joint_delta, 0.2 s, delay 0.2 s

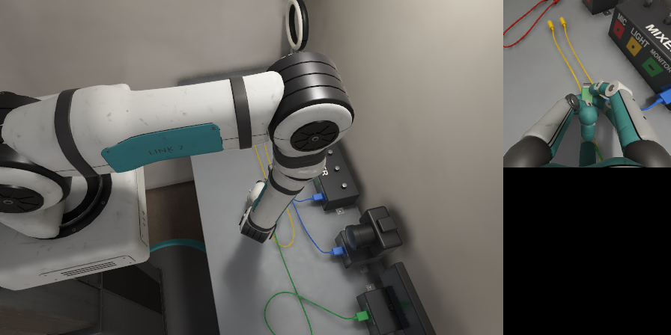R joints 4 79 113 -58 -54 130, 447 147 57, 33 66 -67, 28 -75 -60, 19, tips 0 16 124, 18 -6 147, 11 11 145, 13 -17 91, -14 -7 144. Torso joints 956. Base. Camera 291 -268 936, 11 49 -87, 97 -23 0

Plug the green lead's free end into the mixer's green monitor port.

R435506518717442523485t500503497i500500500m483486486r499500502l519511486 B500500500
